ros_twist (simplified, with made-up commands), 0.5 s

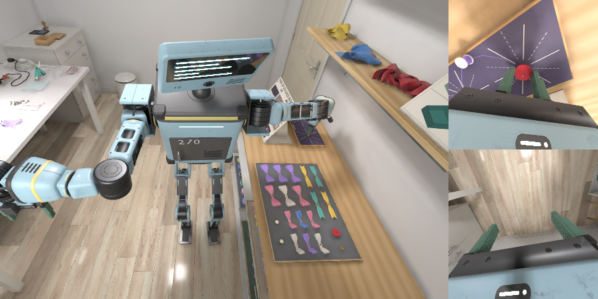R 376 -580 227, 0 0 -100, 0 100 0, 110. L -265 744 52, 0 0 -100, 71 -71 0, 34. Base. Camera 836 -30 969, -71 13 -69, 11 99 8

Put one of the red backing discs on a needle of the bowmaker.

right_twist: {linear: {x: 0.000, y: 0.000, z: 0.000}, angular: {x: 0.00, y: 0.00, z: 0.00}}
right_gripper: {position: 0.110}
left_twist: {linear: {x: 0.000, y: 0.000, z: -0.026}, angular: {x: 0.00, y: 0.00, z: 0.00}}
left_gripper: {position: 0.001}
cmd_vel: {linear: {x: 0.000, y: 0.000}, angular: {z: 0.000}}
